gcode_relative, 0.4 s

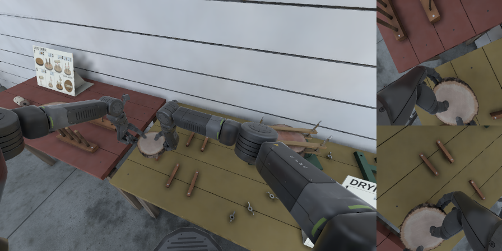R 508 108 100, 15 67 -73, -16 -71 -68, 54, tips 15 12 124, 24 80 125, 7 83 125, -10 40 66, -21 39 60. L 531 218 103, -14 -68 -72, -15 -71 69, 54, tips 15 -12 124, 24 -80 125, 6 -82 125, -10 -40 66, -21 -39 60. Base. Camera 74 0 685, 68 -3 -73, -4 -100 0

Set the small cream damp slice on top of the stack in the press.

T1 G91 G1 X2.2 Y-1.8 Z9.4 A0.0 B0.0 C0.0 S38.8
T1 M100 (index) 0.0 1.1 0.3
T1 M100 (middle) -0.7 -1.2 -1.0
T2 G91 G1 X1.9 Y-1.5 Z9.4 A0.0 B0.0 C0.0 S39.0
T2 M100 (index) -0.5 -1.7 -0.2
T2 M100 (middle) 0.5 1.4 -0.9
